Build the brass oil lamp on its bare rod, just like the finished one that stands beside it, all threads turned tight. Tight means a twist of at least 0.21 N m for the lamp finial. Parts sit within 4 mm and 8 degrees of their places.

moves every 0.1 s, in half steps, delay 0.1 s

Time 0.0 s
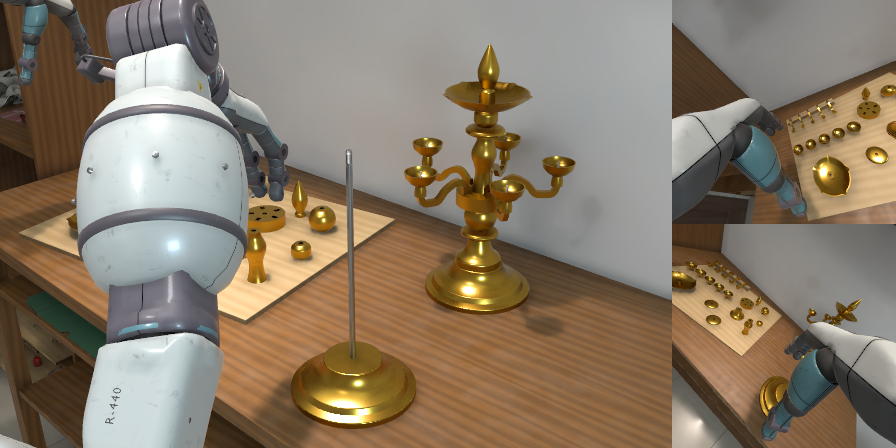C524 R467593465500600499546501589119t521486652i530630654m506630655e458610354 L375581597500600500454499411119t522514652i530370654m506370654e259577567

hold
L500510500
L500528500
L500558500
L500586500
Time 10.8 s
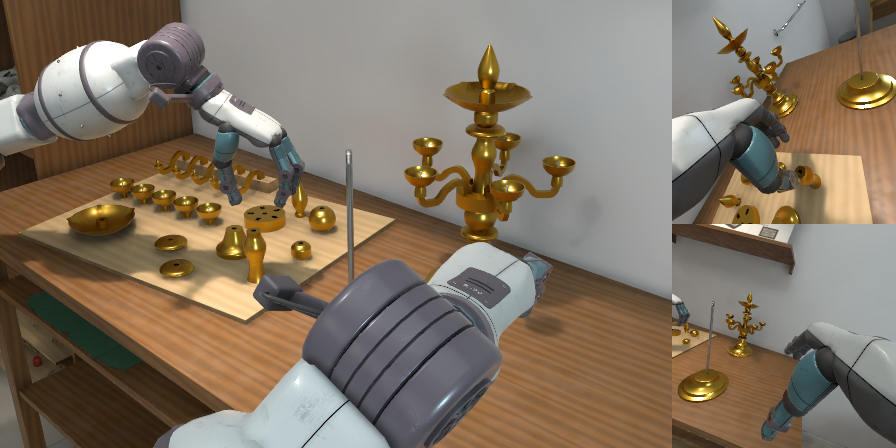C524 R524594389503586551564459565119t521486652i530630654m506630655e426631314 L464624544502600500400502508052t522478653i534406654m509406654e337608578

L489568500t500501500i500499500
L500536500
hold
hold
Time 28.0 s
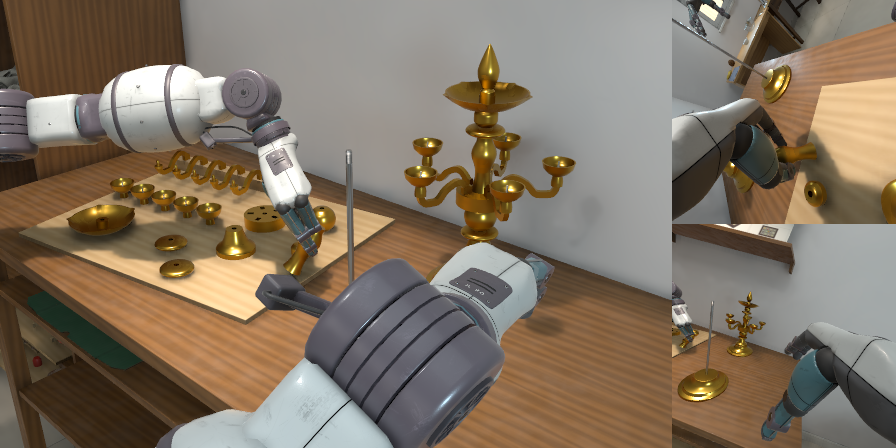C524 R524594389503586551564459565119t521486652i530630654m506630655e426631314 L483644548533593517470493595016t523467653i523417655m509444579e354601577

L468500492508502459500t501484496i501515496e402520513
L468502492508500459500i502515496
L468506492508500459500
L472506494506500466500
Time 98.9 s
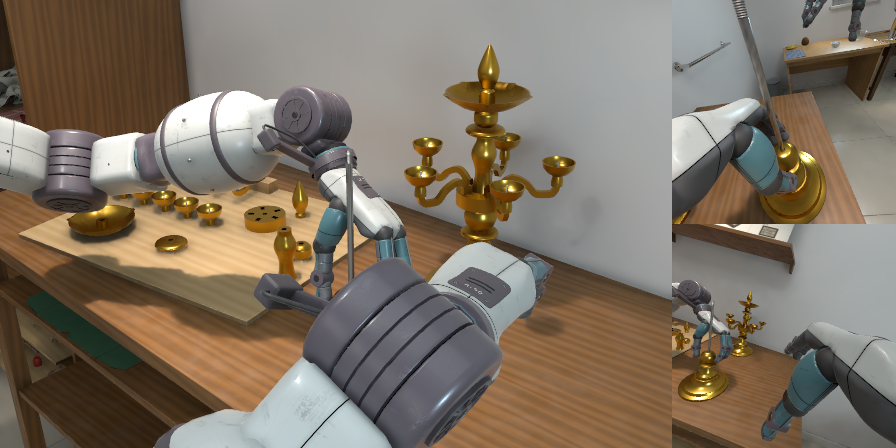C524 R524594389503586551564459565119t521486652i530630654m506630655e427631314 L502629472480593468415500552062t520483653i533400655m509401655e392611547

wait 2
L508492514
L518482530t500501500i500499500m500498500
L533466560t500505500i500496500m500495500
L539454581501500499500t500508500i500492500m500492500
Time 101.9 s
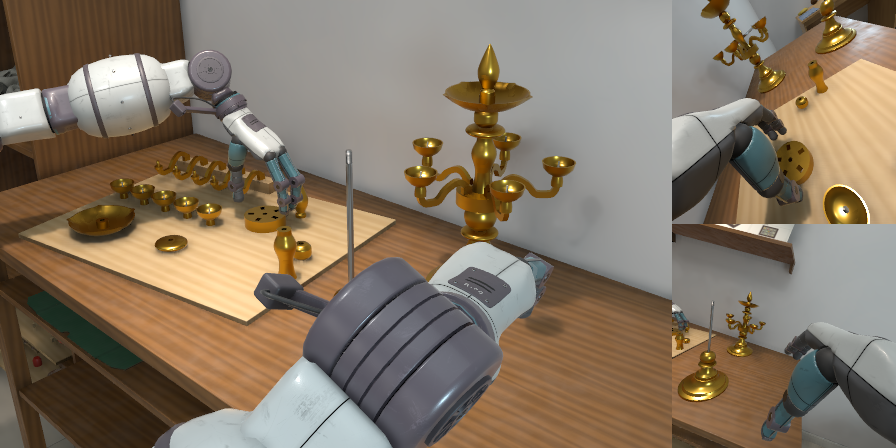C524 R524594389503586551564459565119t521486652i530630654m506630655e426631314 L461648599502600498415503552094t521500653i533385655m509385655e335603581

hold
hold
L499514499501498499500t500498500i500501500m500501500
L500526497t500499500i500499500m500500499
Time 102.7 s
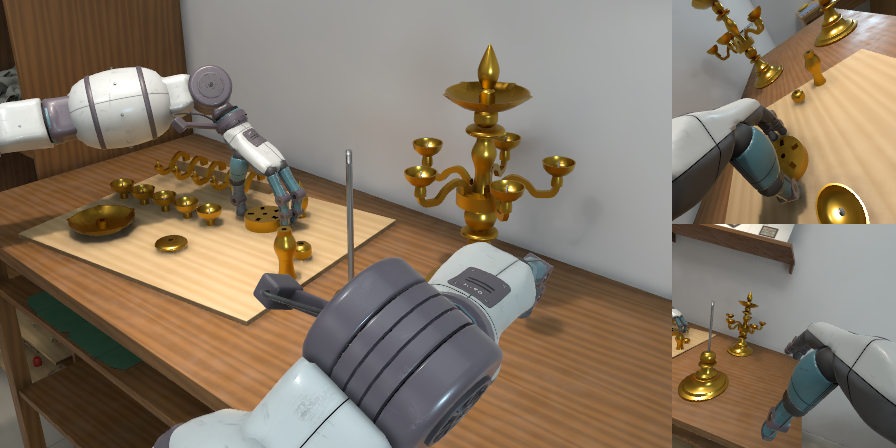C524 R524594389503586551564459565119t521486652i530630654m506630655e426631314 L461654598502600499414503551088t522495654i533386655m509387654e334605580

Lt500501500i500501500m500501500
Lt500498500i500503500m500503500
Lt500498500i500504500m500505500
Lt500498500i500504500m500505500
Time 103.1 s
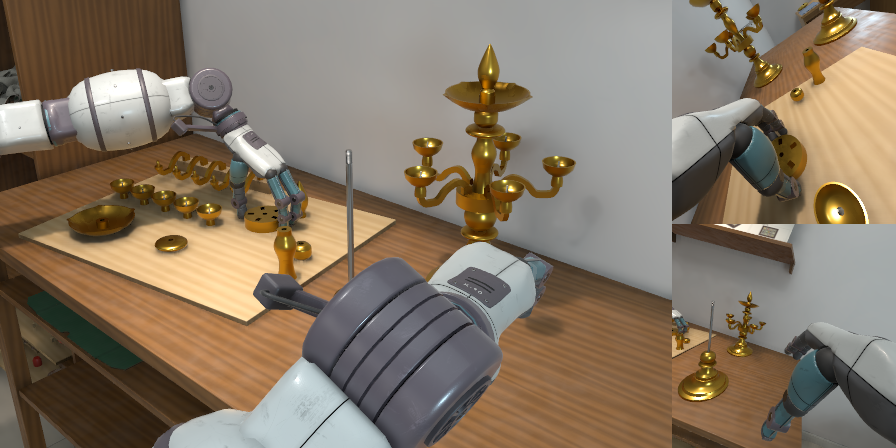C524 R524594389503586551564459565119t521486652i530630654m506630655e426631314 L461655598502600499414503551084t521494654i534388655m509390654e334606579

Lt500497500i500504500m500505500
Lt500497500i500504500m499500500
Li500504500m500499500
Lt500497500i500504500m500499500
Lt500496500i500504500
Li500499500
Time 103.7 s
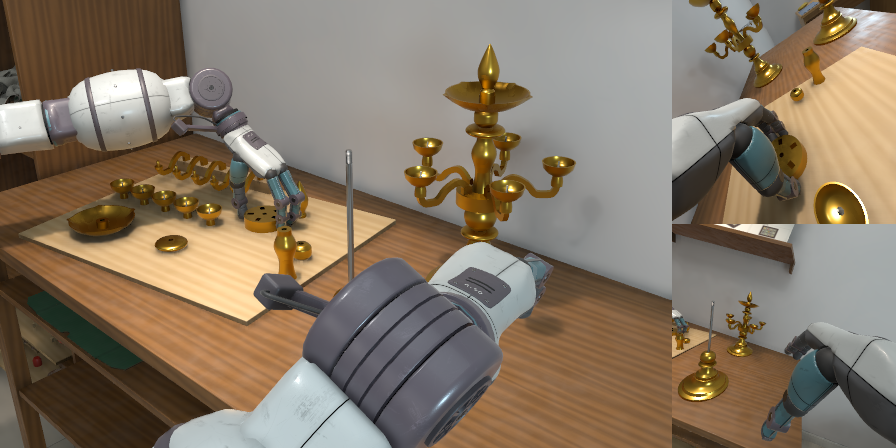C524 R524594389503586551564459565119t521486652i530630654m506630655e426631314 L461655598502600499414502551077t521491654i534395655m509393655e334606579

Lt500495500i500502500m500503500
Lt501484499i499508499m500508499
Lt501474498i499514499m500513498
Lt502473497m500513498
Lt502471497i499515499m500514498
L501494501
L501482499
L501468499i498515499
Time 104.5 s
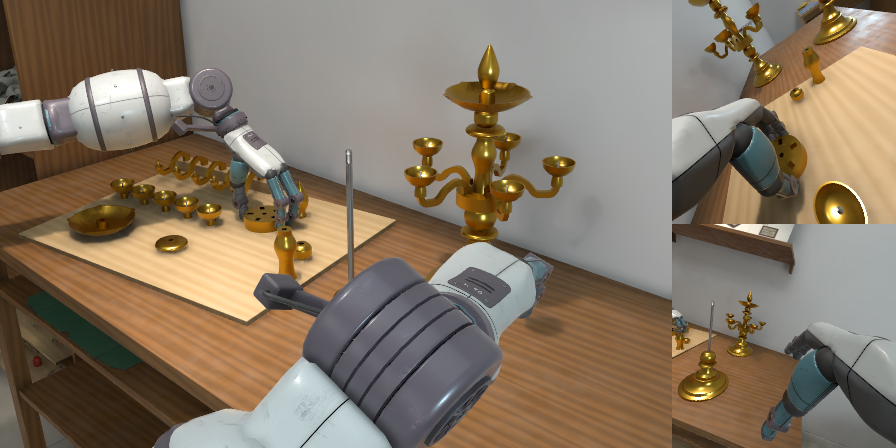C524 R524594389503586551564459565119t521486652i530630654m506630655e426631314 L461655598502600499414502551072t522489653i534397655m509396654e335605580

L500454500
L500456500
L500468500
hold
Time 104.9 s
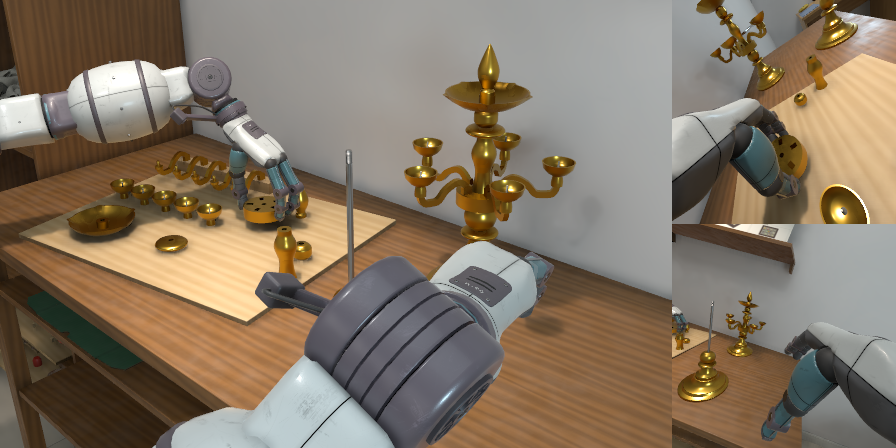C524 R524594389503586551564459565119t521486652i530630654m506630655e427631314 L461649599502600499414503551072t522489654i534397655m509396655e334604581

L500492500
hold
L499492499
L499480496
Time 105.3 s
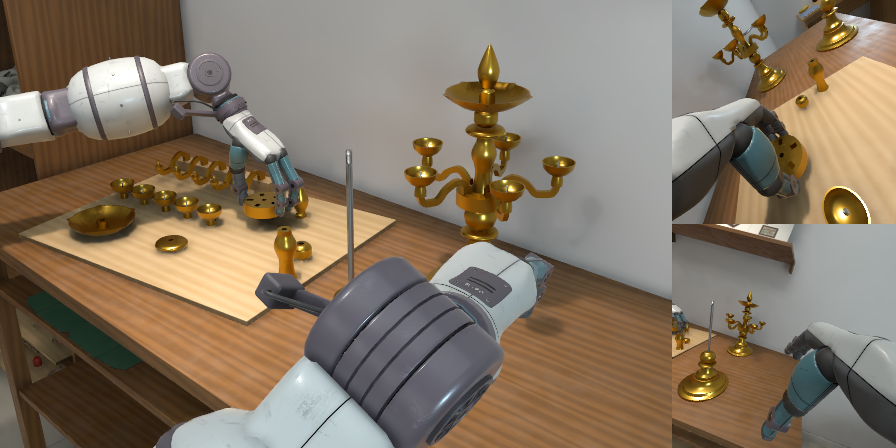C524 R524594389503586551564459565119t521486652i530630654m506630655e426631314 L462648599502600499414503551072t522489654i534397655m509396655e334603581

L502464490e497484508
L509446466e501482510
L517436440e507484507
L524428416500502500500e514488503
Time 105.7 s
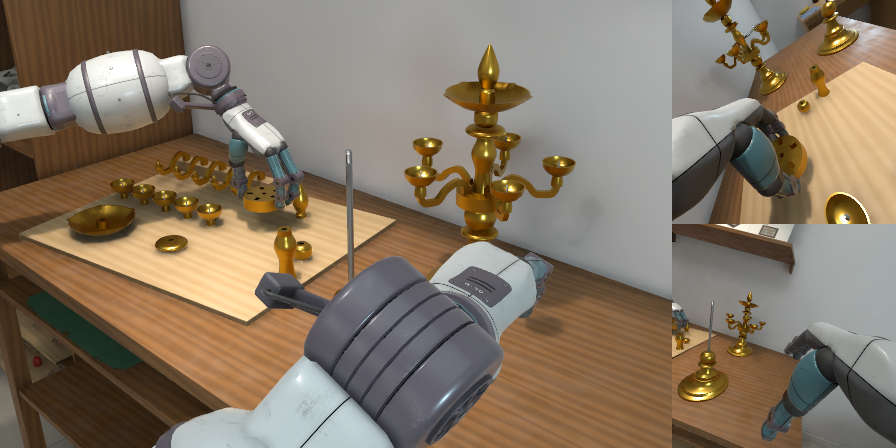C524 R524594390503586551564459565119t521486652i530630654m506630655e427631314 L462643596502600499414503551072t522489654i534397655m509396655e334601582

L529422406e521486502
L529420403500502500500e527488502
L529418403500502500500e534486501
L529422403e540486498
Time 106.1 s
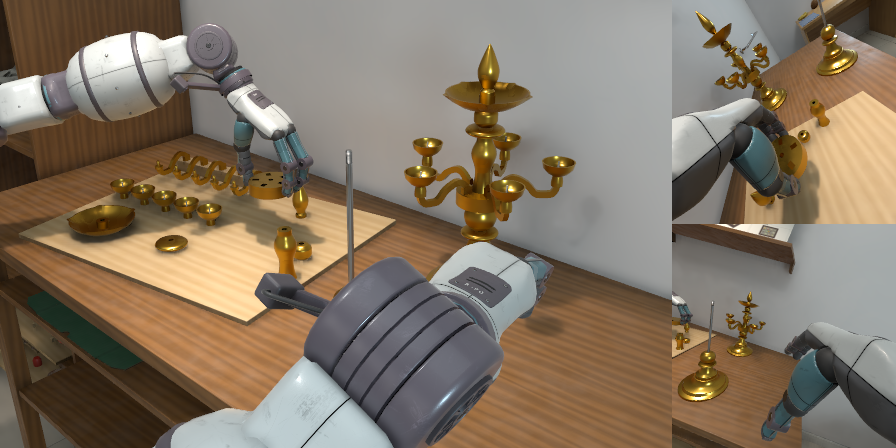C524 R524594389503586551564459565119t521486652i530630654m506630655e427631314 L468628579502600499415502552072t522489654i534397655m509396655e338599582

L530420402499502499500e545484495
L528422402e550486494
L529422400500502500500e555484491
L530424402500502500500e561482489
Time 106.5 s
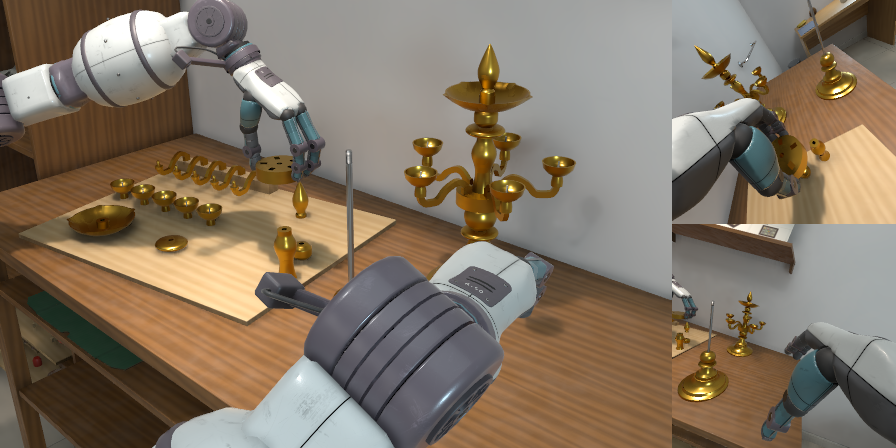C524 R524594389503586551564459565119t521486652i530630654m506630655e427631314 L474614559502600499415502553072t522489654i534397655m509396655e346596582

L530426399e564480486
L530430399500502500500e567482483
L529430397499504499500e571478482
L531430396
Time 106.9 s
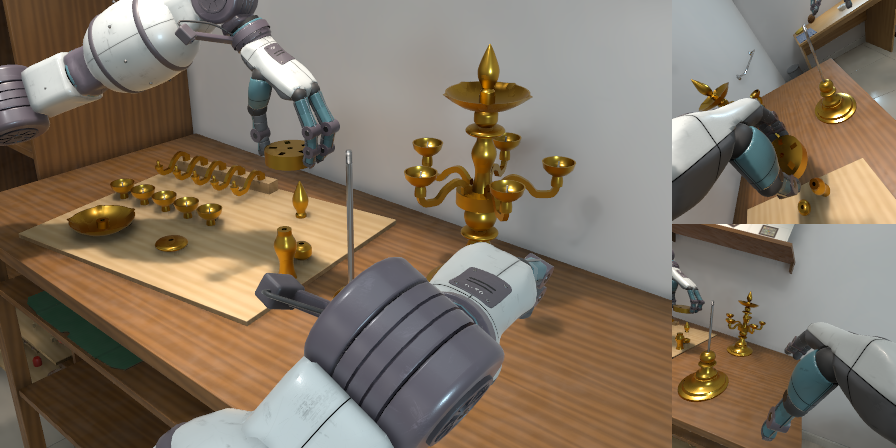C524 R524594389503586551564460565119t521486652i530630654m506630655e426631314 L480600539502600500416502554072t522489654i534397655m509396655e359593579

L531434396
L532434395500502500500
L531438393
L531442390
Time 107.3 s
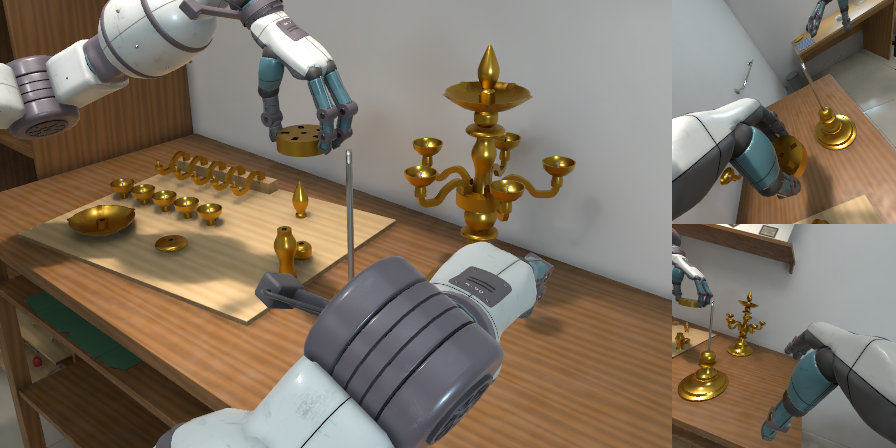C524 R524594389503586551564460565119t521486652i530630654m506630655e427631314 L487588519502600499417502555072t522489654i534397655m509396655e375588574

L532442389499502499500
L533442390
L532444392500502500500
L532446392501502499500e576456446
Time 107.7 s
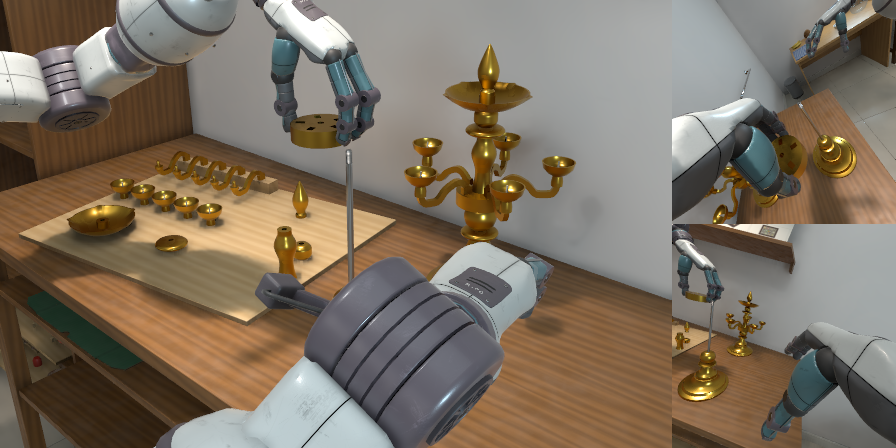C524 R524594389503586551564460565119t521486652i530630654m506630655e427631314 L494577497502600499417502556072t522489654i534397655m509396655e391582565

L531446393e571456444
L526456409500502497500e559464449
L520472428e543478459
L511500462e520498478
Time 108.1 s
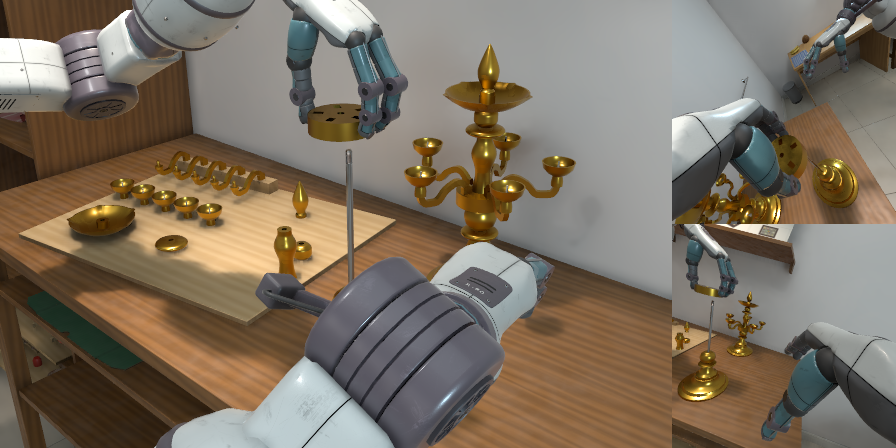C524 R524594389503586551564459565119t521486652i530630654m506630655e427631314 L500567476502600500418502557072t522489654i534397655m509396655e406574554

L505516485e504510493
L499518501
L497510503
hold
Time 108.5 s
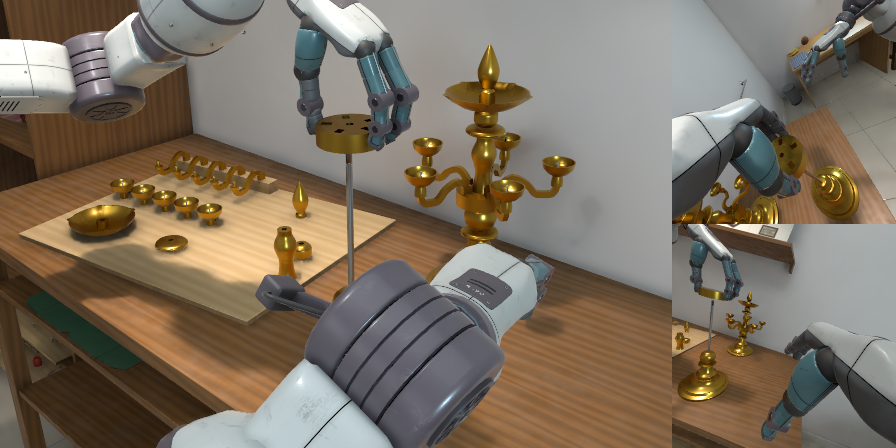C524 R524594389503586551564460565119t521486652i530630654m506630655e427631314 L502570471503600500418502557072t522489654i534397655m509396655e408575551

hold
L499494499
hold
hold
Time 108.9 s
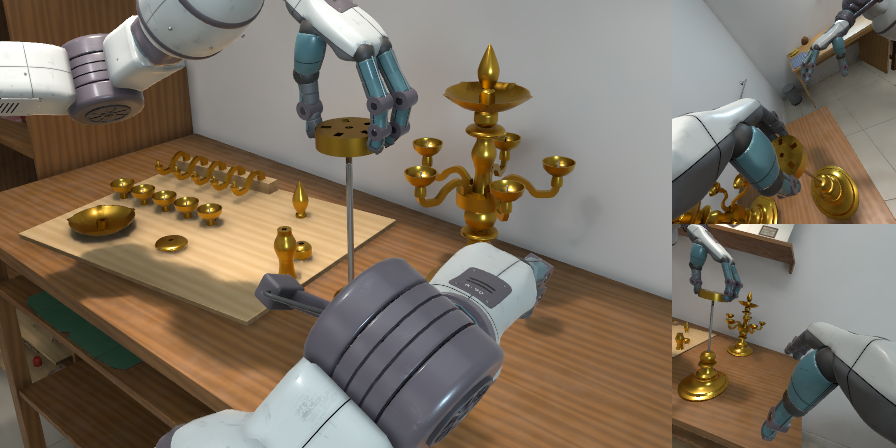C524 R524594389503586551564459565119t521486652i530630654m506630655e427631314 L502571471503600500418502557072t522489654i534397655m509396655e408576551

hold
L497494500501500501500t501471496
hold
hold
L499494499
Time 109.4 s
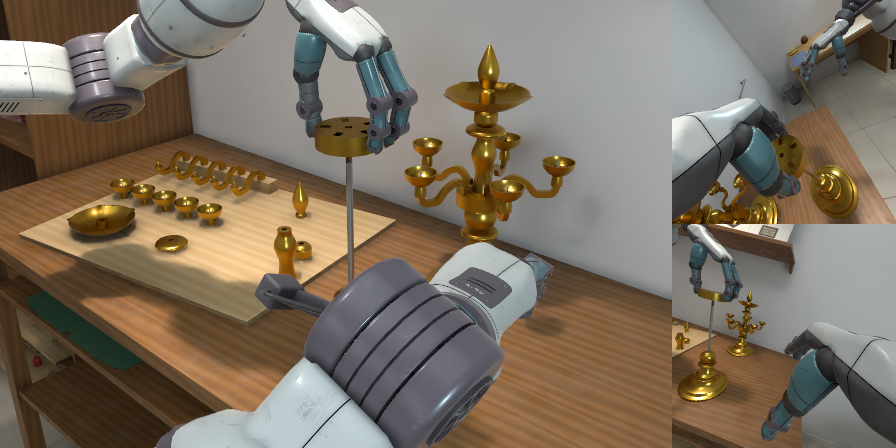C524 R524594389503586551564459565119t521486652i530630654m506630655e427631314 L502571471502600500418502557072t522489653i534397655m509396655e408575551

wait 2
L497498500499500499500
L497500500
L497500500
hold
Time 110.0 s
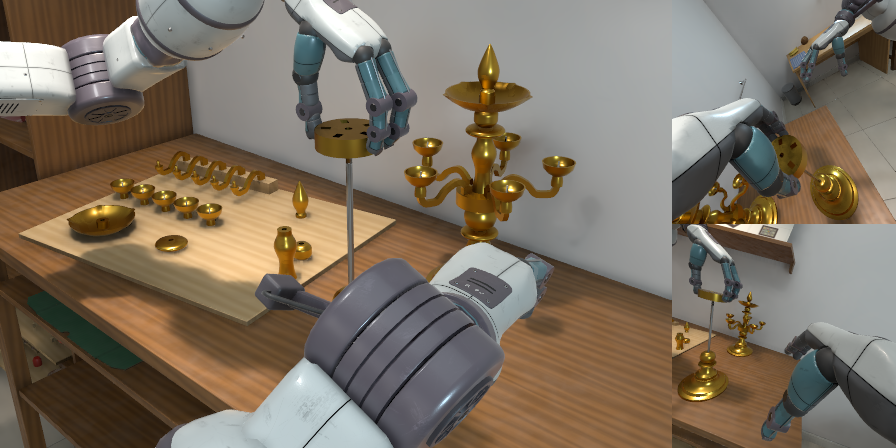C524 R524594389503586551564459565119t521486652i530630654m506630655e427631314 L502571471503600500418502557072t522489653i534397655m509396655e407576551

L499498499
L499502499
L499506501
L499504501
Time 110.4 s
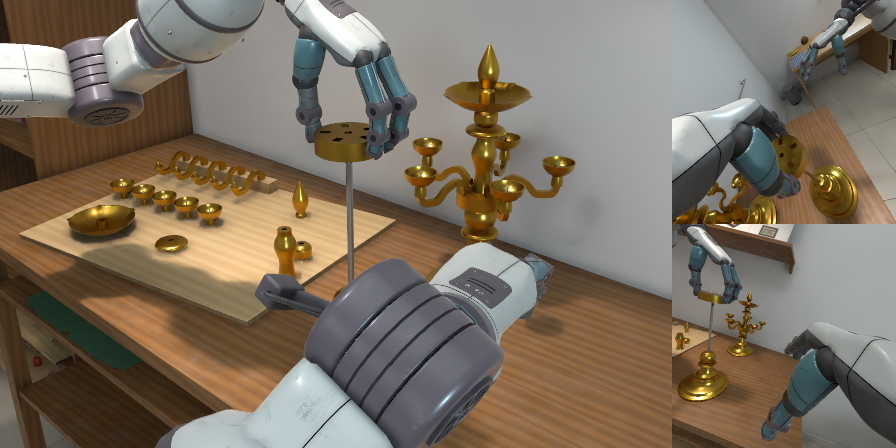C524 R524594389503586551564459565119t521486652i530630654m506630655e427631314 L502572471503600500418502557072t522489653i534397655m509396655e407577551

hold
hold
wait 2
L499504499
L500516500499500501500
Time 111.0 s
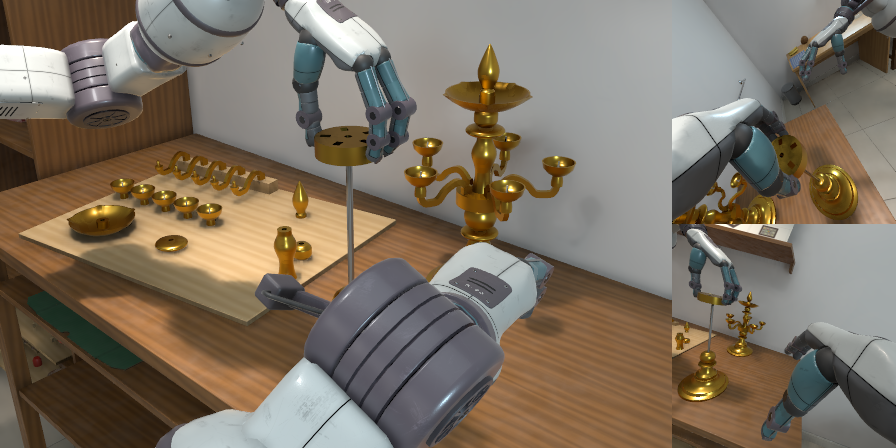C524 R524594389503586551564459565119t521486652i530630654m506630655e427631314 L502573471503600500418502557072t522489653i534397655m509396655e407577551

L501532501491500508500
L504542504484500515500
L506548506475500524500
L506550506472500529500
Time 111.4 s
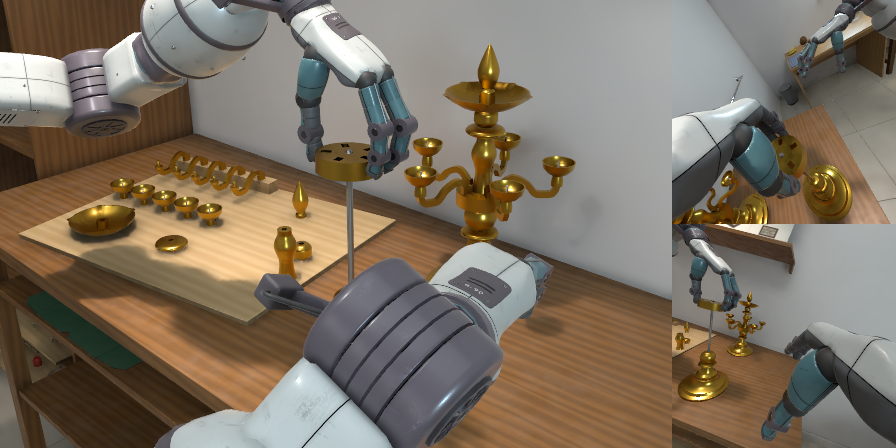C524 R524594389503586551564459565119t521486652i530630654m506630655e427631314 L502580471497600494418501557072t521489653i534397655m509396655e406582551

L507554507471500530500
L506562506472500529500
L504568504478500521500
L503580503488500511500
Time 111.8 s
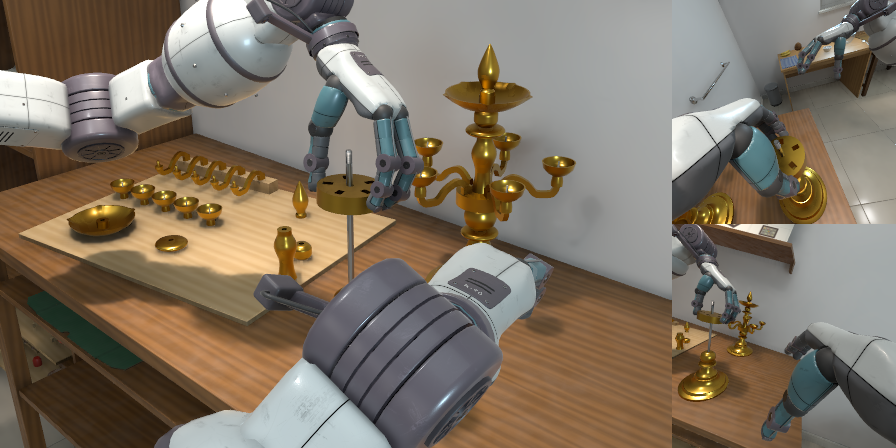C524 R524594389503586551564459565119t521486652i530630654m506630655e427631314 L502590471478594475418496558072t520489653i534397655m509396654e405591547

L501598501497500506500
L500600500e475546497
L500592500e476540498
L499580501e479534498
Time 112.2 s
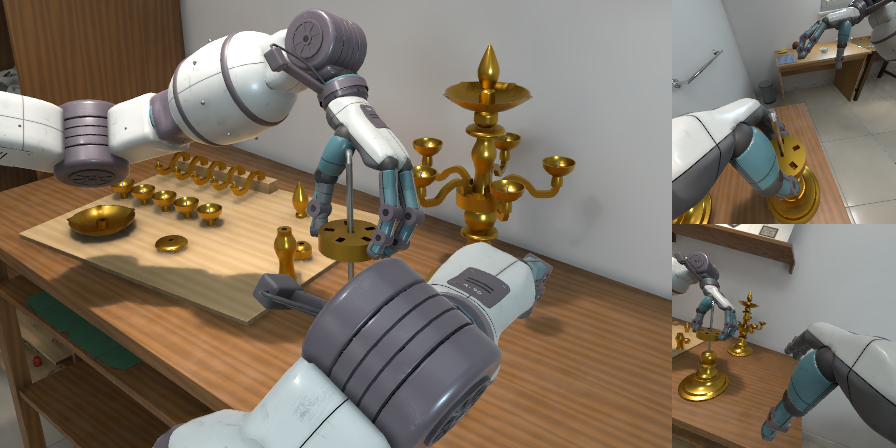C524 R524594389503586551564459565119t521486652i530630654m506630655e427631314 L502607471474592471419495558072t520489653i534397655m509396654e401601545

L499556501
L500536500t502478498i499511499m500510498
Lt501493500i500504500m500504500
L500506500t500501500i500499500m500500501
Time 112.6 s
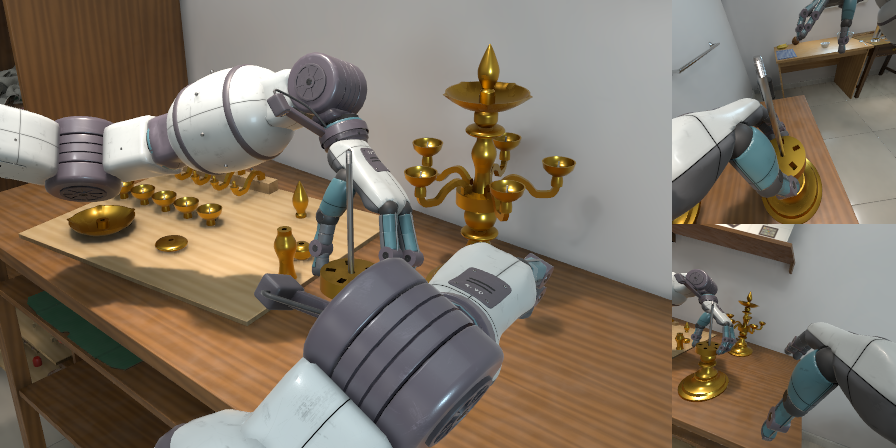C524 R524594389503586551564459565119t521486652i530630654m506630655e427631314 L502619471474592471419495558072t520489653i534397655m509396654e398606545

Lm500499500
Li499499500
Lt500501500i500499500m500499500
Lt500502500i500497500m500497500
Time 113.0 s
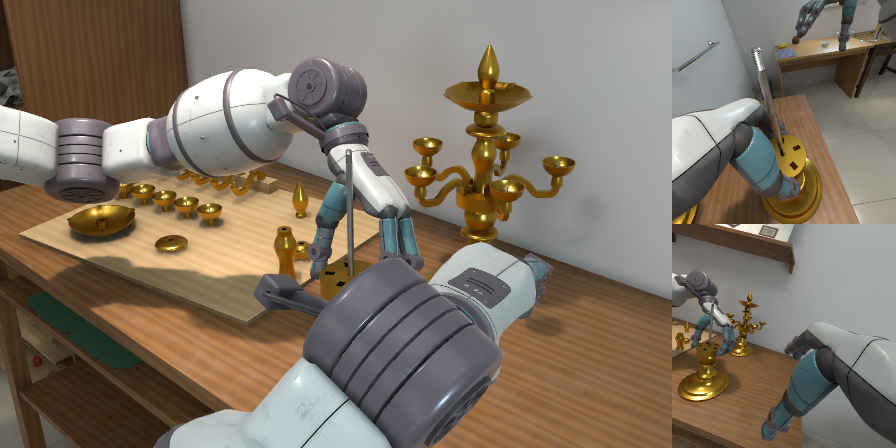C524 R524594389503586551564459565119t521486652i530630654m506630655e427631314 L502620471474592471419495558076t521492653i534396655m509394654e398606545

Lt500506500i500492500m500493500
Lt501507500i500492500m500493500
Lt501504500
Lm500499500
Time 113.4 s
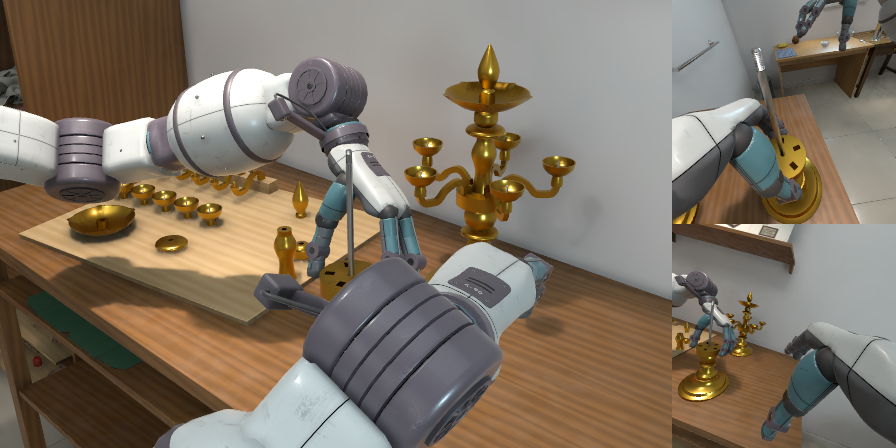C524 R524594389503586551564459565119t521486652i530630654m506630655e427631314 L502620471473592471419495558090t521498653i534388655m509387654e398606545

hold
hold
Li499500500
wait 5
L501502501
hold
hold
hold
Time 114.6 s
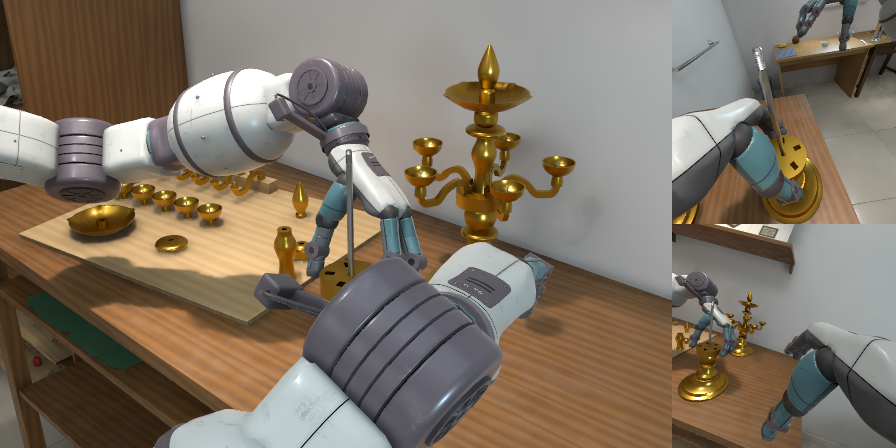C524 R524594389503586551564459565119t521486652i530630654m506630655e427631314 L502621471473592471419495558091t521498653i533387655m509387654e398606545

L508492511
L519480529t500498500m500502500
L534460559t500495500i500504500m500505500
L539446584503500497500t500491500i500507500m500509500
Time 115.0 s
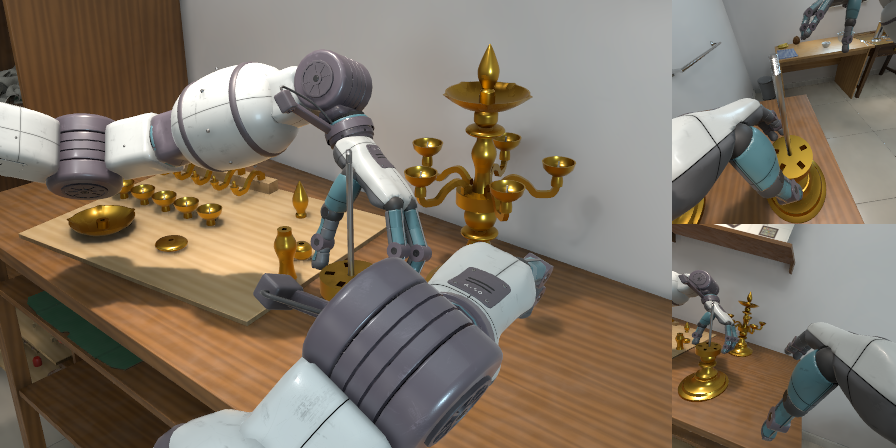C524 R524594389503586551564459565119t521486652i530630654m506630655e427631314 L505618475473592470419495558089t521497653i533387655m509388654e399605545

L532428605506500494500t500489500i500510500m500511500
L516420612507500493500t500488500i500511500m500511500
L506414616509500492500t500489500i500511500m500511500
L502416617509500492500t500490500i500511500m500511500e491434545
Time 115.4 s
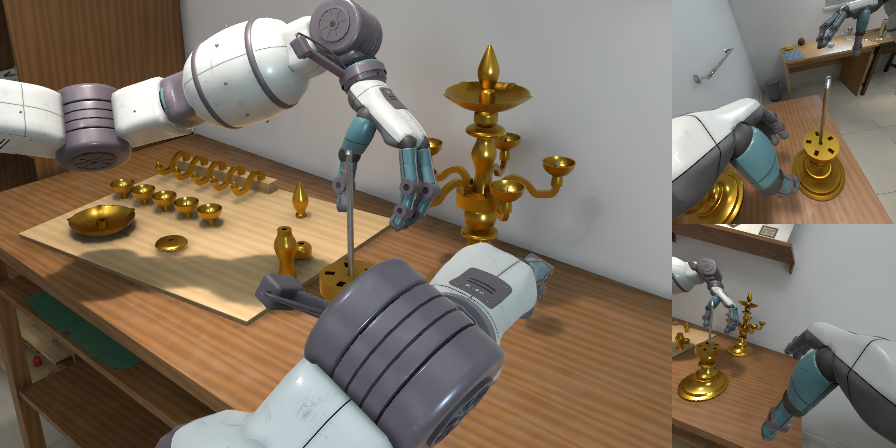C524 R524594389503586551564459565119t521486652i530630654m506630655e427631314 L510604496477594474419496558064t522485653i533399655m509400654e401594550

L494430624511500492500t500491500i500511500m500511500
L486448630511500492500t500491500i500511500m500511500
L473472634511500492500t500491500i500511500m500506500
L462488636510500490500t500491500i500506500m500505500
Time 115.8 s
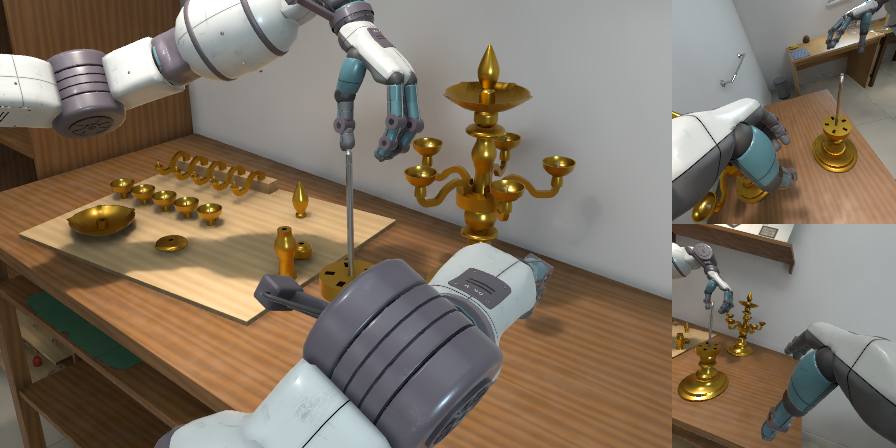C524 R524594389503586551564459565119t521486652i530630654m506630655e426631314 L508591521483596480418497558040t522473653i533413655m509414654e397583559

L453508636510500490500t500501500i500502500m500501500
L449520632510500490500t500495499i500504499m500505499e428502552
L445534628511500492500t499500500i500502500m500501500e424506551
L442538625511500492500t500499500
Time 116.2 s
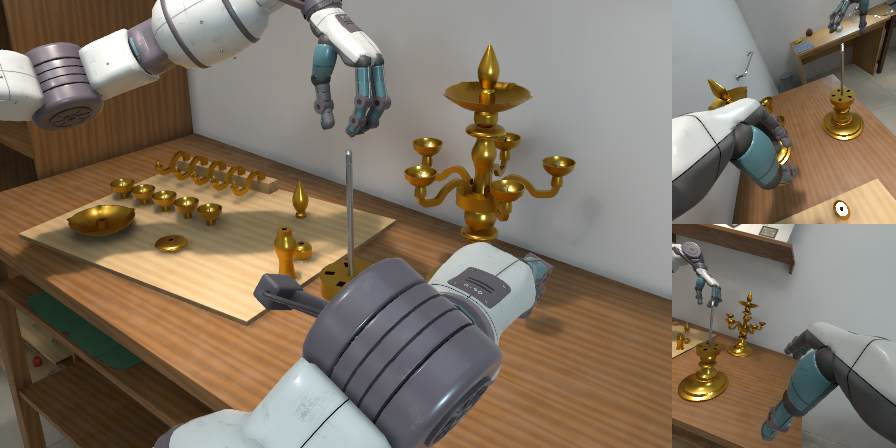C524 R524594389503586551564459565119t521486652i530630654m506630655e426631314 L499593548489599487418499558030t522468653i533418655m509418654e385583569

L438548620510500493500t501491498i500505499m500504499
L438550617509500492500t500499500i501500500m500501500
L438552617509500492500t500497500i500501500
L437554619510500493500t499502501i500497500m500498501
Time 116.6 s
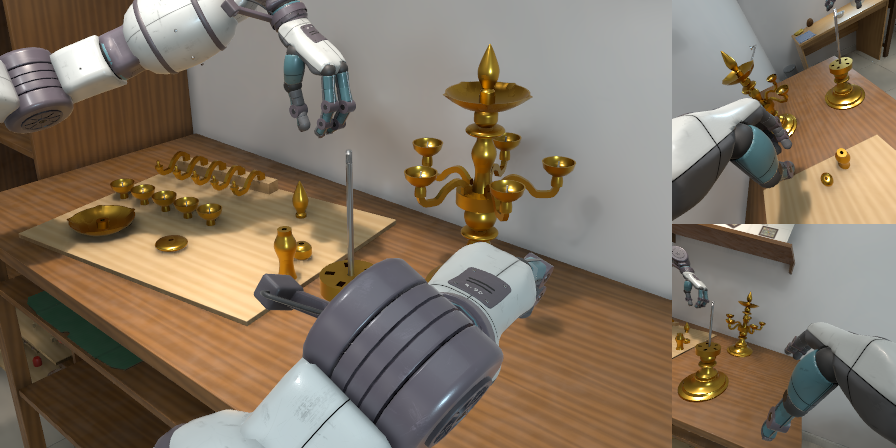C524 R524594389503586551564459565119t521486652i530630654m506630655e426631314 L487602573496600494418500557023t522464652i534421654m509420654e369586577

L435554617510500493500e429508527
L437554616510500493500e430506523
L438554617509500492500e436506520
L438554617509500492500
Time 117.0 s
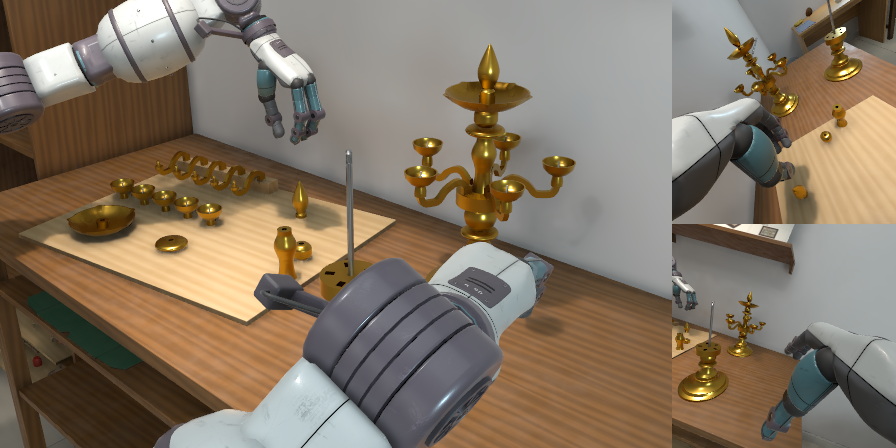C524 R524594389503586551564459565119t521486652i530630654m506630655e426631314 L474613597501600500418501557026t521465653i534419654m509419654e354589582

L437556619510498493500
L437552616510500493500
L437554616510500493500
L440556610510500493500
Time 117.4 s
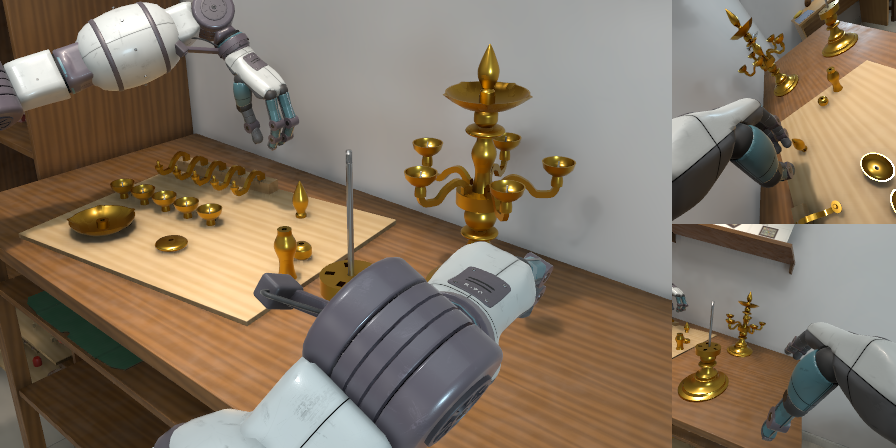C524 R524594389503586551564459565119t521486652i530630654m506630655e427631314 L461624621506600506418502558026t521465653i534419654m509419654e344590585

L451564591509500495500
L468570562507500496500e487510498
L485564531e493512496
L494548511
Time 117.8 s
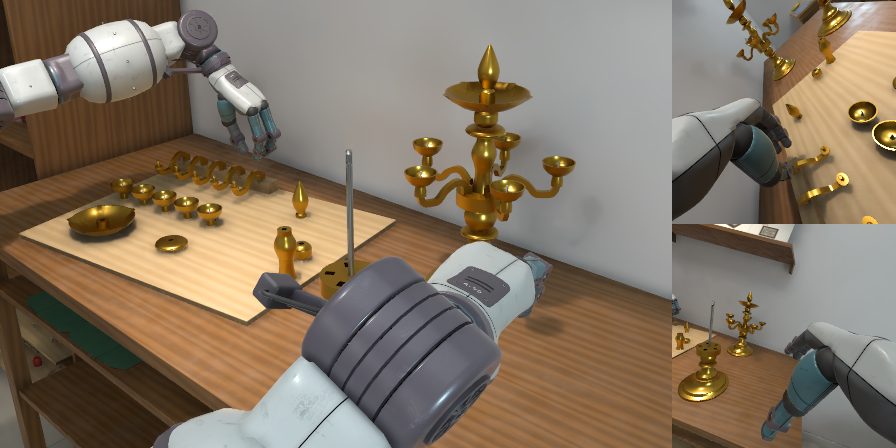C524 R524594389503586551564459565119t521486652i530630654m506630655e426631314 L452637637510599510418503558026t521465653i534419654m509419654e340592585

L500526500
hold
L501500499
hold
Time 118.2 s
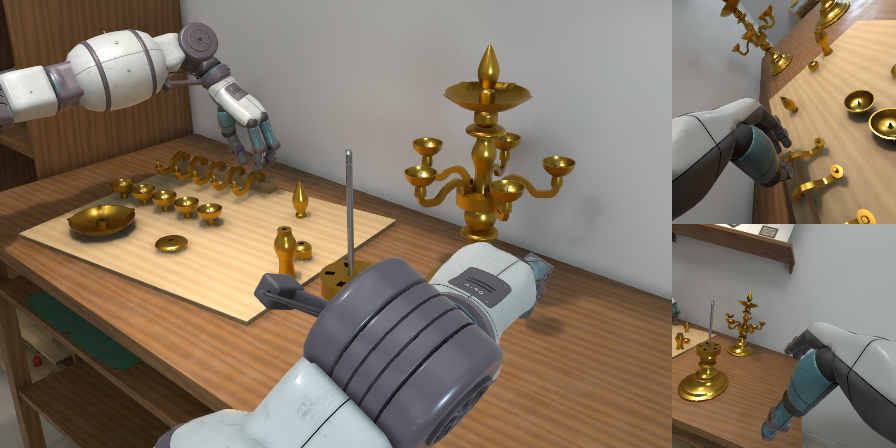C524 R524594389503586551564459565119t521486652i530630654m506630655e427631314 L452641638510599511418502558026t521465653i534419654m509419654e340594584

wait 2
L503514497497500500500t500498500m500502500
L506526494t500499500m501500500
L504534496497500500500t500496499i500501500m500502499
L503528500t500499500i500500501m500501500
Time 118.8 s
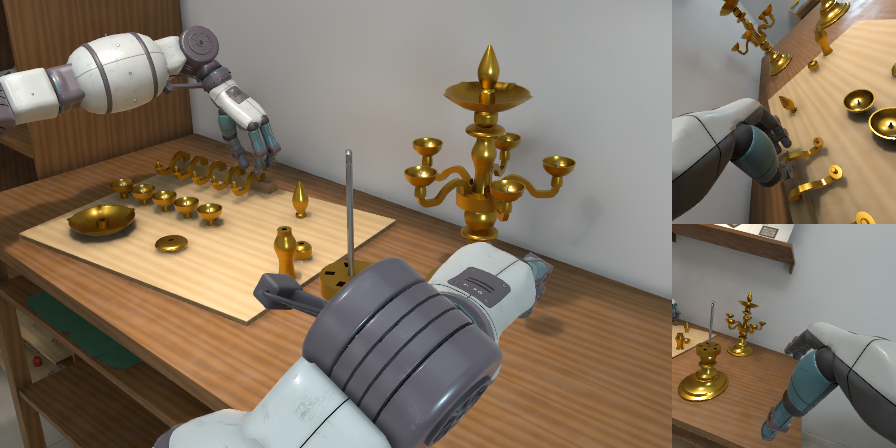C524 R524594389503586551564459565119t521486652i530630654m506630655e426631314 L453644637510599510418503558024t521464653i534419654m509420654e341595583

L499518501t500499500i500503500m500502500
L500506500t500496500i500501500m500502500
Lt500500501i500502500m500501500
Lt500499500i500501500m500501500
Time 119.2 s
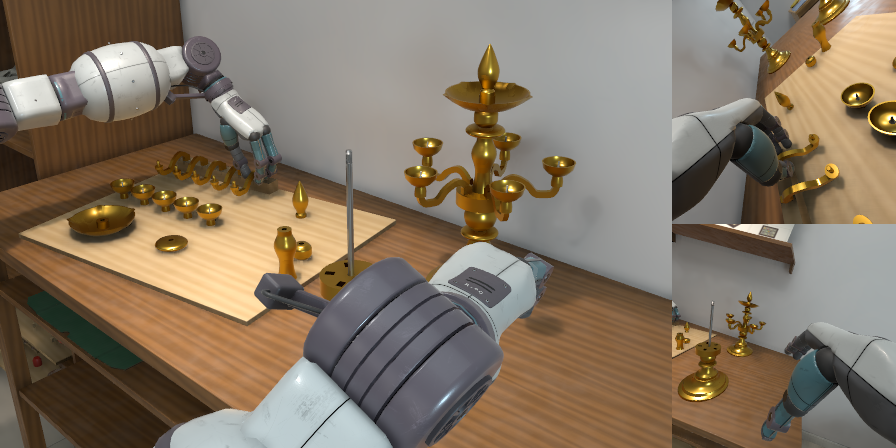C524 R524594389503586551564459565119t521486652i530630654m506630655e427631314 L453648637510599509418503557021t521462653i534421654m509421654e341596583

Lt500494498i500504499m500504499
Lt500497500i500502500m500503500
Lt500497500i500504500m500504500
Lm500504501
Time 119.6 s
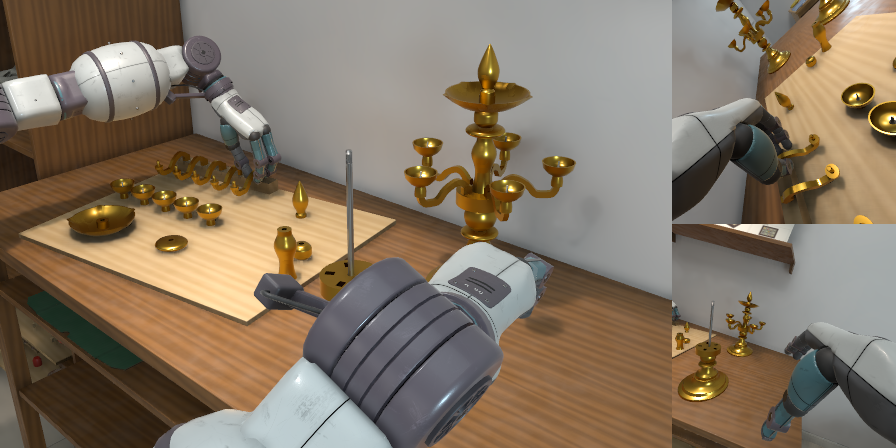C524 R524594389503586551564459565119t521486652i530630654m506630655e427631314 L453648637510599509418503557013t522457652i534423654m509424654e341596583

Lt500497500i500504500m500504500
Lt500497500i500504500m500505500
Lt500497500i500504500m500505500
Lt500501500i500505500m500502500
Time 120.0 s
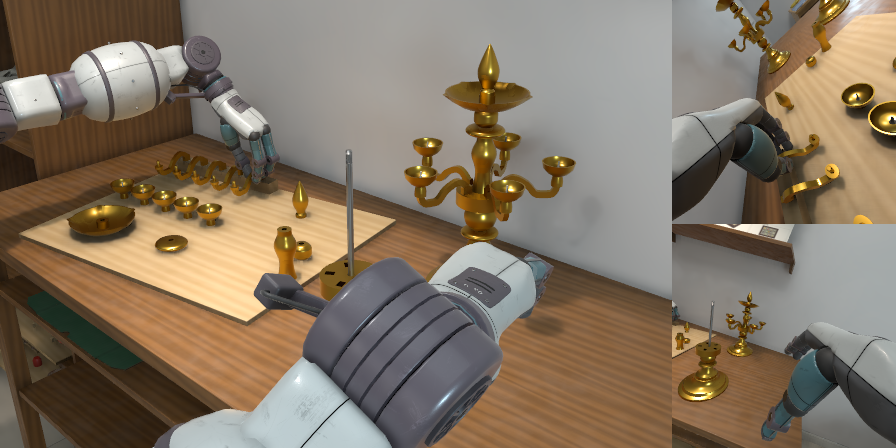C524 R524594389503586551564459565119t521486652i530630654m506630655e426631314 L453648637510599509418503557008t522456653i534427655m509429654e341596583

Li500505500m500499500
Lt500501500i500505500
Lt500495499i500501499m499503499
Lt501489497i499503498m499506498
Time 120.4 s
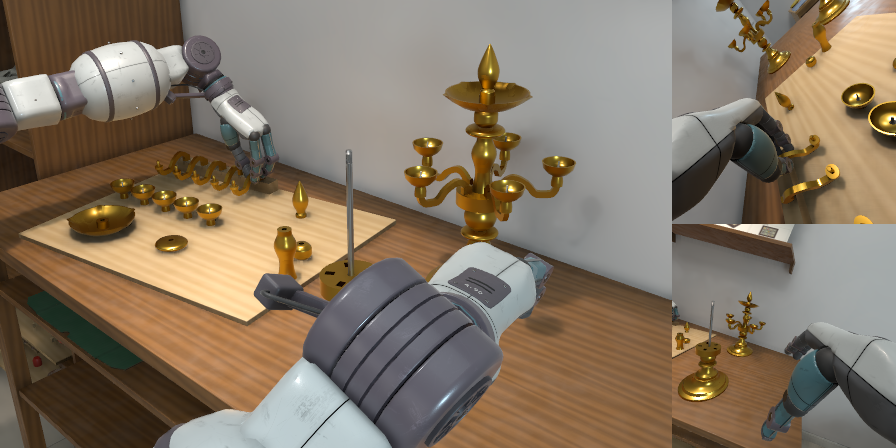C524 R524594389503586551564459565119t521486652i530630654m506630655e426631314 L453648637510599509418503558007t521458653i534432655m509429655e341596583

Lt502483495i498505497m499509497
hold
Li499507498
L500498500
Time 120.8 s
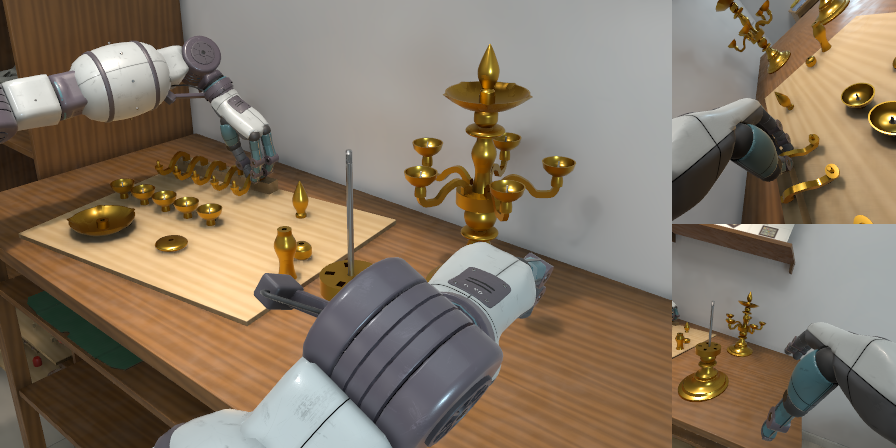C524 R524594389503586551564459565119t521486652i530630654m506630655e426631314 L453648637510599509418503558003t522455653i533431654m509431655e341596583

L500492500
L500482500i498507497
L500468500
L500458500
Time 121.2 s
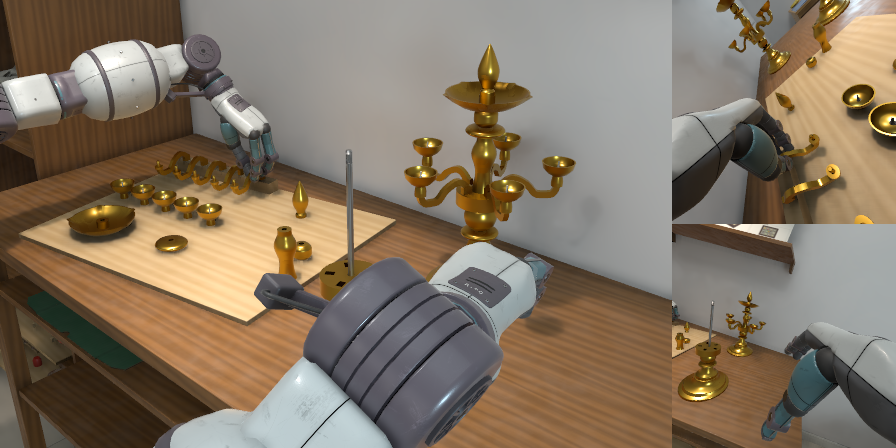C524 R524594389503586551564459565119t521486652i530630654m506630655e427631314 L453647637510599509418503558003t522455653i534431655m509431655e341596583

L500456500
L500466500
L500480500
hold
